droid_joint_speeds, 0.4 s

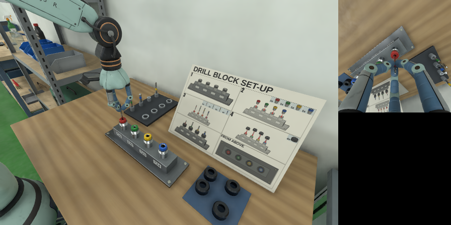R joints 12 -2 115 2 58 -36, 356 -71 153, -1 0 -100, 91 40 0, 2, tips 0 -8 146, 8 5 146, -8 4 146. Torso joints 226. Base. Camera 107 -513 481, 62 51 -59, 65 -76 1

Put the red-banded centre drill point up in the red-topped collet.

[0.00, 0.03, 0.04, 0.00, -0.07, 0.00, 1.00, 0.000, 0.000, 0.000, 0.000, 0.000, 0.000, 0.000, 0.000, 0.000, 0.000, 0.000, 0.000, 0.000]
